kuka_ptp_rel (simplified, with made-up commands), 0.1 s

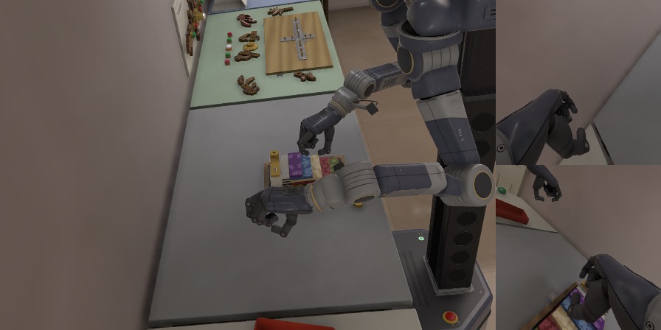R joints 5 -18 -54 116 -29 -46 22, 334 92 110, 31 26 -91, 82 42 39, 18, tips 17 24 106, 17 70 108, 7 44 74, -10 40 66, -22 39 60. L joints -74 -33 110 104 70 -54 -52, 468 437 192, 53 10 -84, -82 29 -49, 18, tips 17 -24 107, 17 -70 108, 6 -44 74, -10 -40 66, -21 -39 60. Torso joints 619. Base. Camera 390 1211 944, 9 -80 -60, -99 -1 -14

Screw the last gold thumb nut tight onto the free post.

R: PTP_REL {A1 -2.45, A2 0.51, A3 2.18, A4 0.10, A5 4.47, A6 0.41, A7 -4.92}
R: GRIP(17.3)
L: GRIP(18.5)
